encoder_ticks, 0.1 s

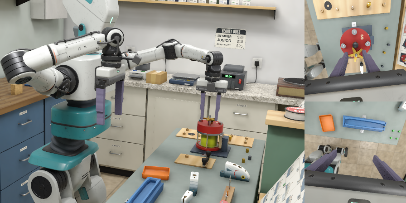R joints -23 109 54 118 121 -106 45, 320 -340 272, 0 0 -100, 0 -100 0, 128. L joints 110 33 -107 76 -73 89 -45, 547 217 162, 0 0 -100, 100 8 0, 50. Torso joints 370. Base. Camera 877 -1585 654, -31 92 -23, 94 33 5
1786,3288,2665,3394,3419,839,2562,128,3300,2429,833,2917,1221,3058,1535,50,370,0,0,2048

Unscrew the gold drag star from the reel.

1786,3288,2665,3394,3418,839,2561,128,3311,2421,813,2912,1235,3048,1845,44,370,0,0,2048
